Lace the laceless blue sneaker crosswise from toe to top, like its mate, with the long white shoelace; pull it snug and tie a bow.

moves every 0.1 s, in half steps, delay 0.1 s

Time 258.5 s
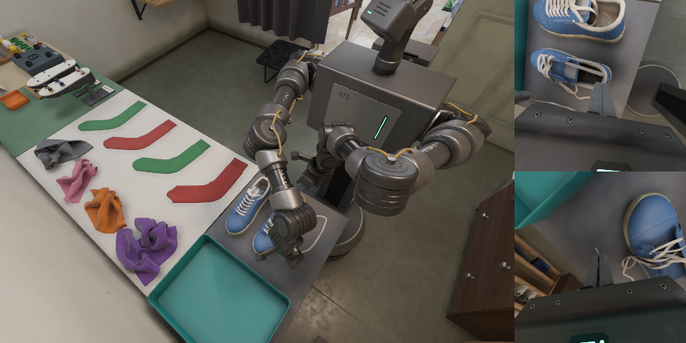C556 R517710307512599502448504585001e498623363 L529698363464593495556526578000e558605314

R507446528512562474500e433474540
R507446528511562472500
R507446528511560472500
R506448530511560472500
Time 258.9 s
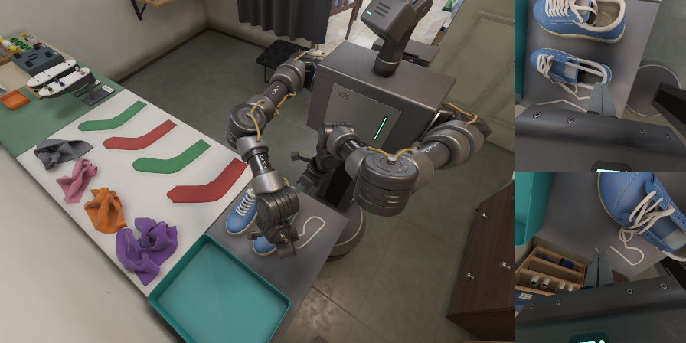C556 R518700312530595501487503599001e484619371 L529698363464593495556526578000e558605314

R505450533513560473500
R504450540515560472500
R507454546516558470500
R504466549517552471500
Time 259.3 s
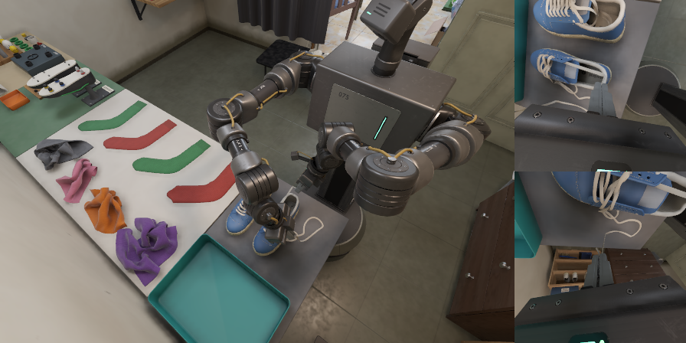C556 R520690318545589493527494596001e470623382 L529698363464593495556526578000e558605314

R503480546516544474500
R500502536514532479500
R499522521513522485500
R497538508512512492500
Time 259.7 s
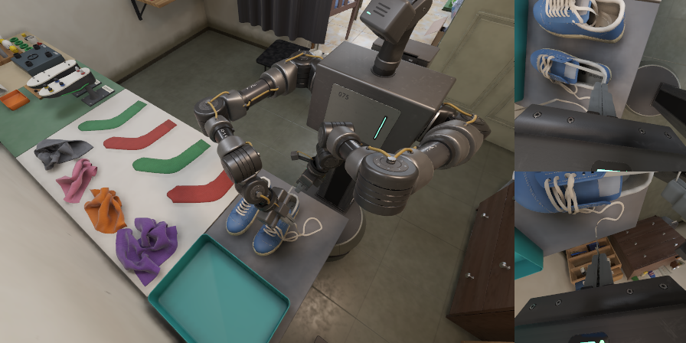C556 R520685327556581485553478582001e459631394 L529698363464593495556526578000e558605314

R495544498507504496500e503520496
R496538496e504508494
R498528496502498499500e505508497
R500514500
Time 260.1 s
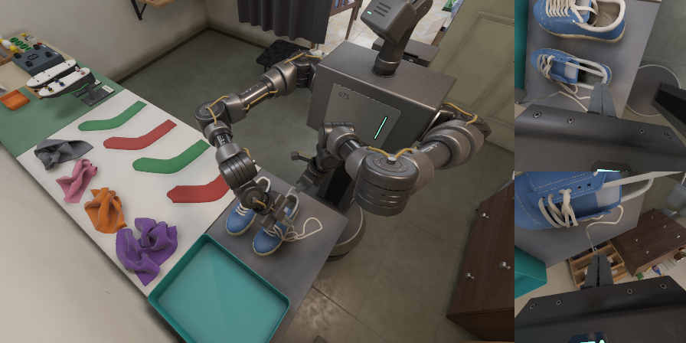C556 R519693328559580487556471578001e458636395 L529698363464593495556526578000e558605314

hold
hold
hold
R499514498
R497528499
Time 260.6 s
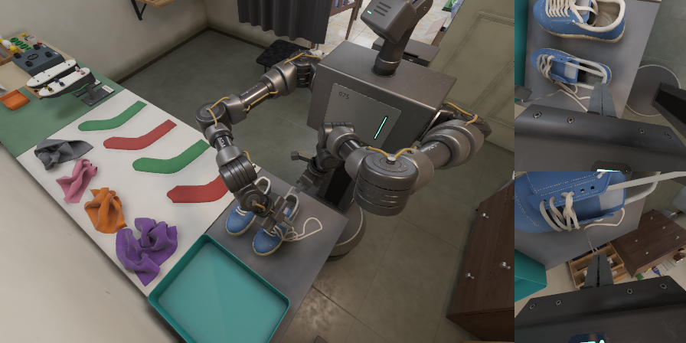C556 R519694328559580488555471578001e459637395 L529698363464593495556526578000e558605314

R497538499
R496536500
R496534502
R496528504501502502500
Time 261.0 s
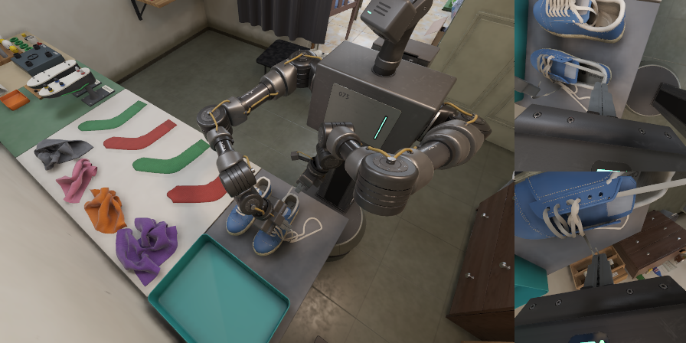C556 R518701327559580488555471578001e459640395 L529698363464593495556526578000e558605314

R497518504
hold
hold
hold
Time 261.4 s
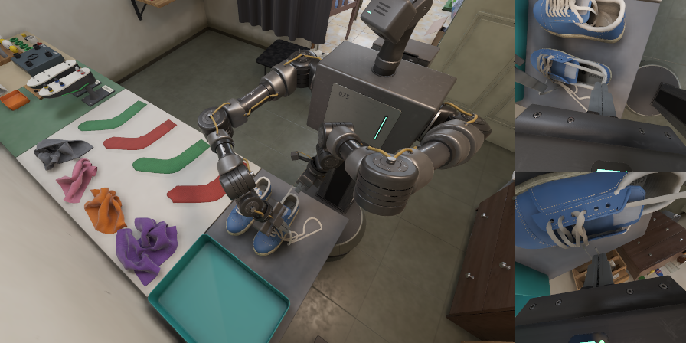C556 R518705328558580488556471577001e459643395 L529698363464593495556526578000e558605314

R501500502499500498500
R499500503500502496500
R497502504502506495500
R497504504501510493500
R496506506501510493500
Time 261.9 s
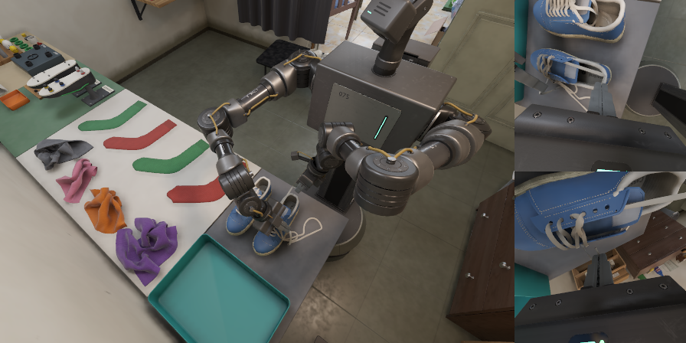C556 R518705328560579487557469576001e459644396 L529698363464593495556526578000e558605314

R495506507501510493500
R495506507501508493500
R496506506500506496500
R496506506
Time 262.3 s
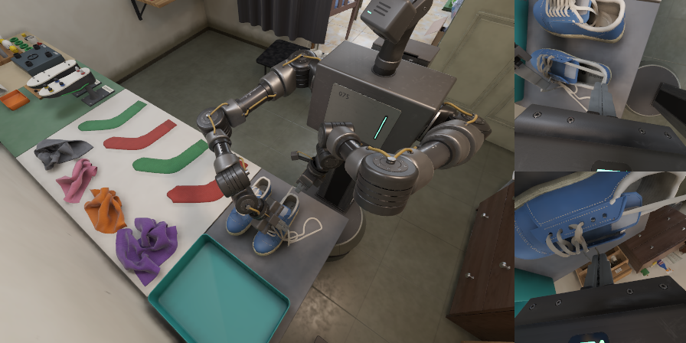C556 R517706329563576483560466572001e457647400 L529698363464593495556526578000e558605314

R496506504497498499500
R494506505496494500500
R494506505494492501500
R495504507495492503500
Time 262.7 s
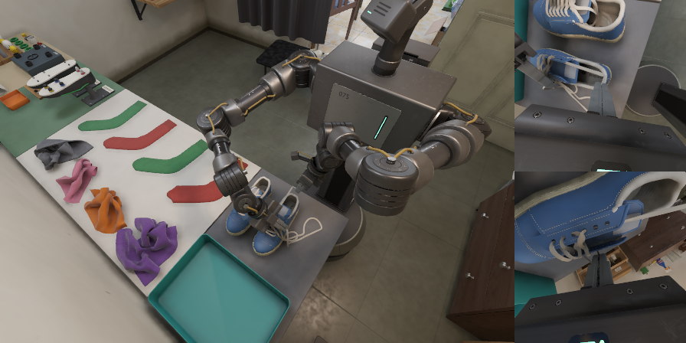C556 R516707330564575483559467573001e456648402 L529698363464593495556526578000e558605314

R494504505495494503500
R496502504495494503500
hold
hold
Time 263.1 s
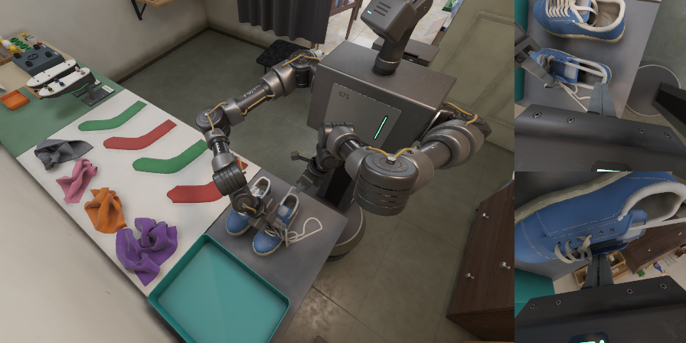C556 R514708331563575483557470577001e455648403 L529698363464593495556526578000e558605314

hold
hold
R500500500500500500511
hold
hold
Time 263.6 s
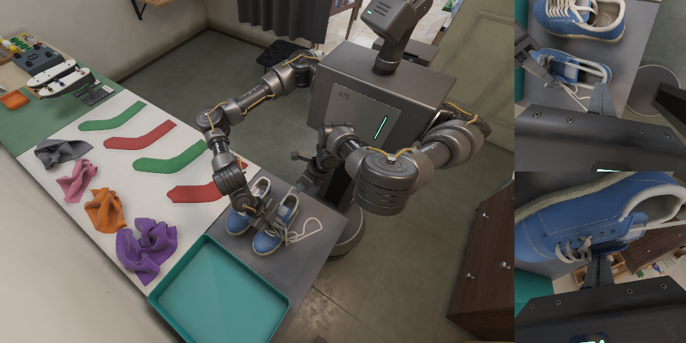C556 R514708332563575483556471578009e455648403 L529698363464593495556526578000e558605314

hold
hold
hold
R500498500
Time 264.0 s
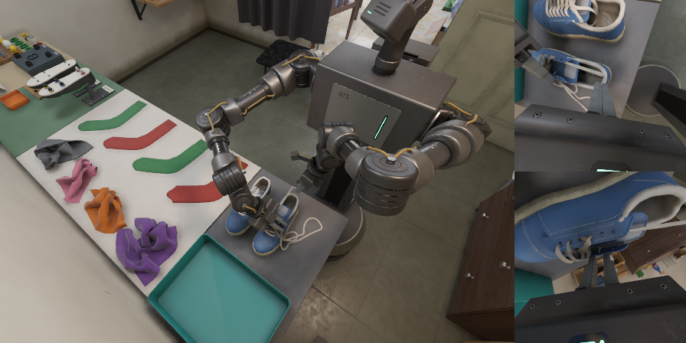C556 R514708332563575483556471578012e455648403 L529698363464593495556526578000e558605314

R498494501
R495490503501498502500
R491486504503498505500
R489486505507496510500
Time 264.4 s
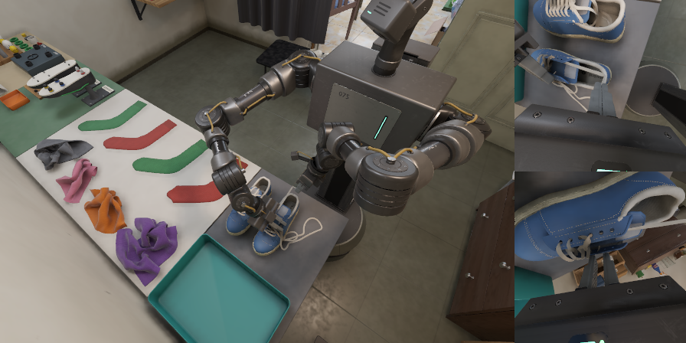C556 R514707332563576483556471578012e455647403 L529698363464593495556526578000e558605314

R489486505513494516500
R490488507518492522500e520446454
R494492510521490528500e528430448
R495496512522488531500e536418437
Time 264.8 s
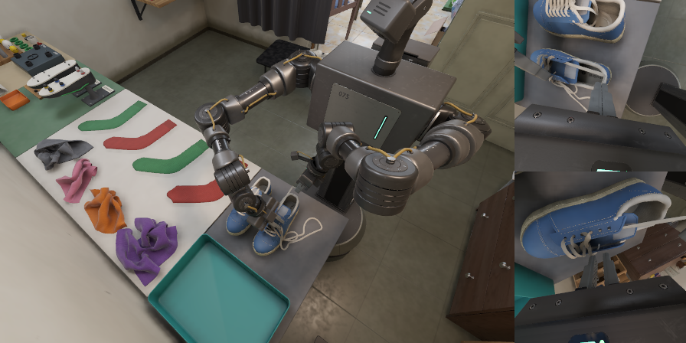C556 R512704333554584493556471578012e457640398 L529698363464593495556526578000e558605314

R496496513522488531500e543416438
R492498515521490530500e547432445
R489500519517490525500e540440460
R490508521514492520500e527456473
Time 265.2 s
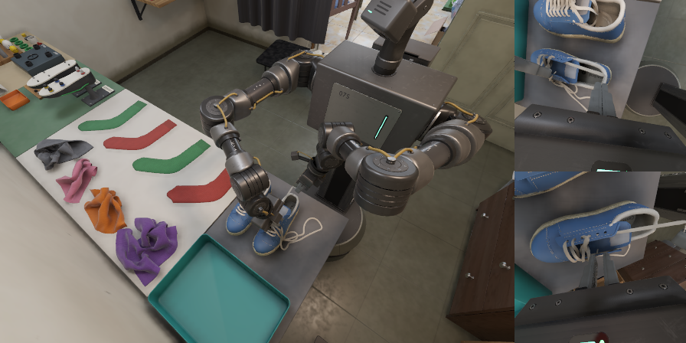C556 R510704336536593509556471578012e464625387 L529698363464593495556526578000e558605314

R491512522509494513500e517472485
R494516519506498508512e507492492
R496522513e497506499
R496522502
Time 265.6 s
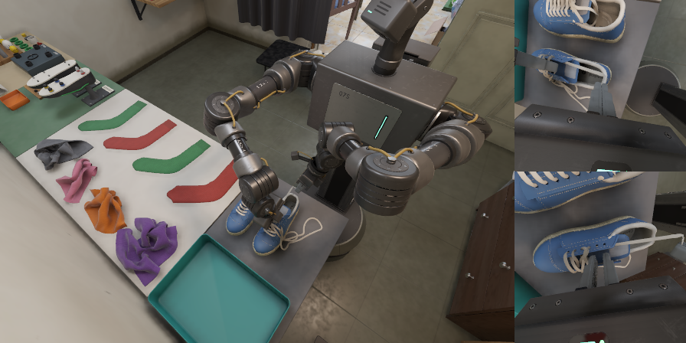C556 R509707340528595515556471578012e468620384 L529698363464593495556526578000e558605314

R496518496
R496514491
R497508490
R499506489
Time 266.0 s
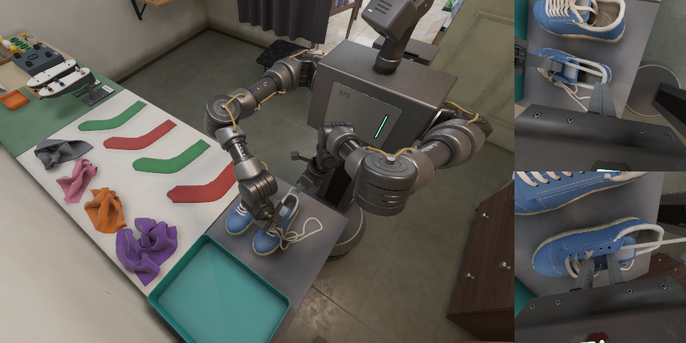C556 R508710339528595515556471578024e469621383 L529698363464593495556526578000e558605314

R504502491
R509500491
R513500491
R512500492
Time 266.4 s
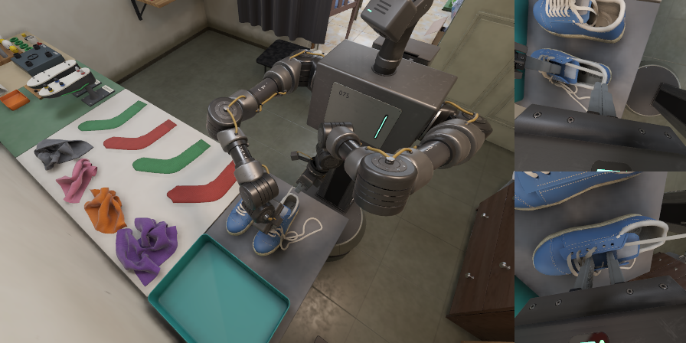C556 R509710337528595515556471578024e470622381 L529698363464593495556526578000e558605314

R510500493
hold
hold
R502500499
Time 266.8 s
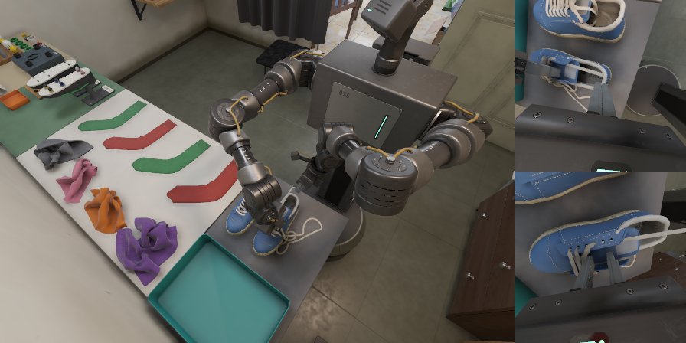C556 R510710336528595515556471577024e472622380 L529698363464593495556526578000e558605314

hold
hold
hold
hold
